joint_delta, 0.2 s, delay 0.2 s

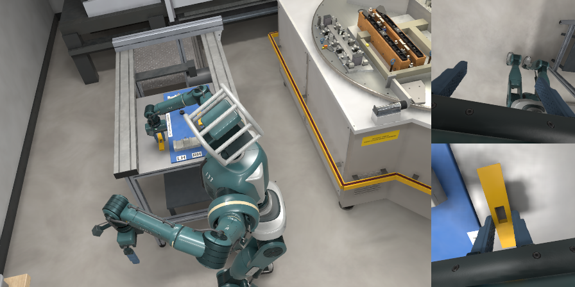R joints 57 74 -73 72 -94 74 -100, 422 -558 19, -1 0 -100, 99 11 -1, 27. L joints -10 134 35 97 136 -101 29, 366 316 447, 0 0 -100, 0 -100 0, 110. Torso joints 382. Base. Camera -3 963 1560, 6 -68 -73, -99 6 -14

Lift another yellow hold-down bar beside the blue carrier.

R510499482496505491500491 B500500500
